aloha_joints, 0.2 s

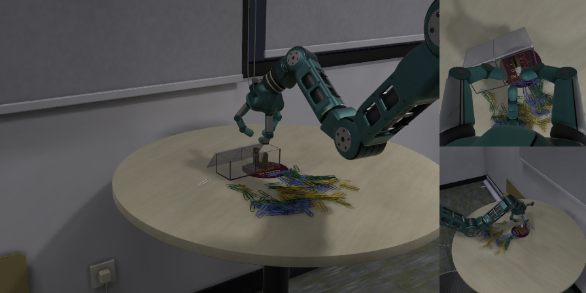R joints 7 37 88 30 -84 136, 645 -9 86, 22 0 -98, -72 -67 -16, 31, tips 0 -24 137, 21 12 137, -21 12 137. Torso joints 547. Camera -437 793 524, 80 -50 -32, -53 -85 0
[0.122, 0.639, 1.541, 0.532, -1.465, 2.375, 0.21, 0.000, -0.024, 0.137, 0.021, 0.012, 0.137, -0.021, 0.012, 0.137, 0.547]

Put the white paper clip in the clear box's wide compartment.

[0.091, 0.591, 1.632, 0.579, -1.461, 2.296, 0.21, 0.000, -0.024, 0.137, 0.021, 0.012, 0.137, -0.021, 0.012, 0.136, 0.547]
